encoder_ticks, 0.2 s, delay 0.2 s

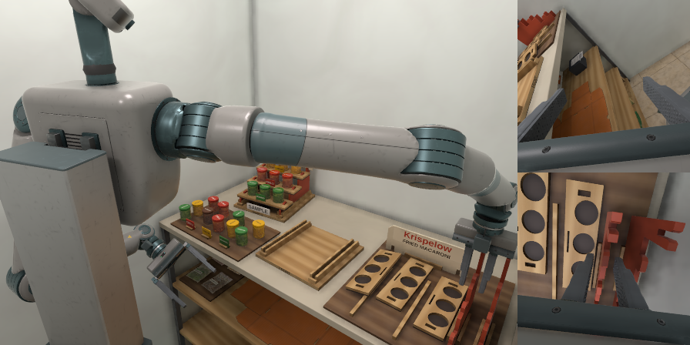R joints 59 91 -91 65 -75 61 -10, 335 -846 1004, -1 1 -100, -34 -94 0, 34. L joints -24 2 -16 111 -121 84 -123, 209 -80 869, -15 -88 -44, -78 38 -50, 128. Torso joints 918. Base. Camera -538 -611 1629, 85 35 -38, 37 -93 -2
2715,3084,1014,2791,1199,2747,1937,34,1776,2069,1866,3315,674,3000,644,128,918,0,0,2048

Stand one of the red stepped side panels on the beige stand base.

2688,3061,995,2767,1225,2706,1923,34,1776,2069,1866,3314,675,3000,644,128,918,0,0,2048
